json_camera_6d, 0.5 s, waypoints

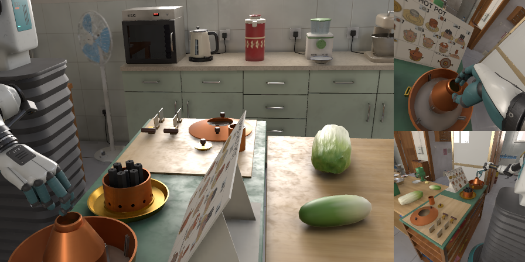R -268 143 748, 24 88 41, 85 2 -53, 28, tips 15 26 124, 24 69 125, 6 68 125, -10 40 66, -21 39 59. Base. Camera 567, -4 -93 -36
{"arm": {"position": [-0.268, 0.143, 0.748], "rotation": [0.470, -0.474, 0.744, 0.850, 0.017, -0.526], "gripper": 0.028, "thumb": [0.015, 0.026, 0.124], "index": [0.024, 0.069, 0.125], "middle": [0.006, 0.068, 0.125], "ring": [-0.010, 0.040, 0.066], "little": [-0.021, 0.039, 0.059]}, "base": [0.000, 0.000, 0.000]}

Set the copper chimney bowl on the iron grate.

{"arm": {"position": [-0.279, 0.182, 0.771], "rotation": [0.470, -0.475, 0.744, 0.850, 0.017, -0.526], "gripper": 0.027, "thumb": [0.015, 0.025, 0.124], "index": [0.023, 0.069, 0.125], "middle": [0.006, 0.068, 0.125], "ring": [-0.010, 0.040, 0.066], "little": [-0.021, 0.039, 0.059]}, "base": [0.000, 0.000, 0.000]}
